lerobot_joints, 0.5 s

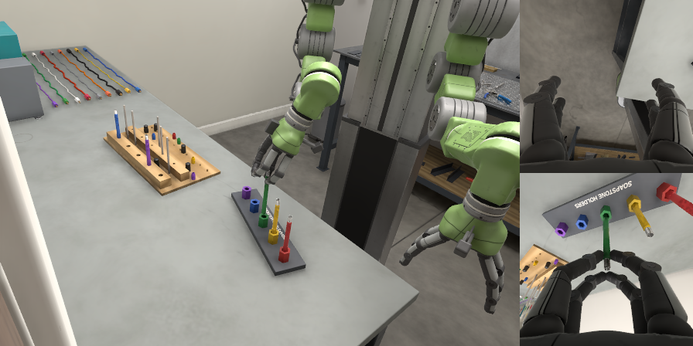R joints -35 -8 32 100 83 159 86, 446 -68 177, 30 -30 -91, 71 71 0, 6, tips 18 -10 147, 18 12 147, -18 5 146, -18 -7 146. L joints 26 -17 76 52 122 145 -173, 452 377 176, 0 0 -100, 0 -100 0, 126, tips 18 74 147, 18 -74 147, -18 -74 147, -18 74 147. Torso joints 831. Base. Camera 1054 394 670, -67 -51 -54, -65 76 8
{"right_j1.pos": -35.1, "right_j2.pos": -7.6, "right_j3.pos": 32.2, "right_j4.pos": 99.7, "right_j5.pos": 82.7, "right_j6.pos": 158.9, "right_j7.pos": 86.2, "right_grip.pos": 5, "right_thumb_x.pos": 18.4, "right_thumb_y.pos": -9.7, "right_thumb_z.pos": 146.6, "right_index_x.pos": 18.4, "right_index_y.pos": 12.0, "right_index_z.pos": 146.5, "right_middle_x.pos": -18.4, "right_middle_y.pos": 4.8, "right_middle_z.pos": 145.8, "right_ring_x.pos": -18.4, "right_ring_y.pos": -6.7, "right_ring_z.pos": 145.7, "left_j1.pos": 25.7, "left_j2.pos": -17.2, "left_j3.pos": 76.4, "left_j4.pos": 52.0, "left_j5.pos": 122.4, "left_j6.pos": 144.8, "left_j7.pos": -173.3, "left_grip.pos": 100, "left_thumb_x.pos": 18.4, "left_thumb_y.pos": 74.0, "left_thumb_z.pos": 146.6, "left_index_x.pos": 18.4, "left_index_y.pos": -74.1, "left_index_z.pos": 146.5, "left_middle_x.pos": -18.4, "left_middle_y.pos": -74.1, "left_middle_z.pos": 146.5, "left_ring_x.pos": -18.4, "left_ring_y.pos": 74.1, "left_ring_z.pos": 146.5, "t1.pos": 831.2, "forward.pos": 0.0, "left.pos": 0.0, "turn_left.pos": 0.0}

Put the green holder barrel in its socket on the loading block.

{"right_j1.pos": -35.5, "right_j2.pos": -6.4, "right_j3.pos": 29.4, "right_j4.pos": 99.9, "right_j5.pos": 83.7, "right_j6.pos": 157.6, "right_j7.pos": 89.5, "right_grip.pos": 0, "right_thumb_x.pos": 18.4, "right_thumb_y.pos": -1.1, "right_thumb_z.pos": 143.1, "right_index_x.pos": 18.4, "right_index_y.pos": -0.8, "right_index_z.pos": 141.1, "right_middle_x.pos": -18.4, "right_middle_y.pos": -6.0, "right_middle_z.pos": 140.3, "right_ring_x.pos": -18.4, "right_ring_y.pos": 3.4, "right_ring_z.pos": 141.1, "left_j1.pos": 25.7, "left_j2.pos": -17.2, "left_j3.pos": 76.4, "left_j4.pos": 52.0, "left_j5.pos": 122.3, "left_j6.pos": 144.8, "left_j7.pos": -173.3, "left_grip.pos": 100, "left_thumb_x.pos": 18.4, "left_thumb_y.pos": 74.0, "left_thumb_z.pos": 146.6, "left_index_x.pos": 18.4, "left_index_y.pos": -74.1, "left_index_z.pos": 146.5, "left_middle_x.pos": -18.4, "left_middle_y.pos": -74.1, "left_middle_z.pos": 146.5, "left_ring_x.pos": -18.4, "left_ring_y.pos": 74.1, "left_ring_z.pos": 146.5, "t1.pos": 831.2, "forward.pos": -0.2, "left.pos": -0.1, "turn_left.pos": 0.0}
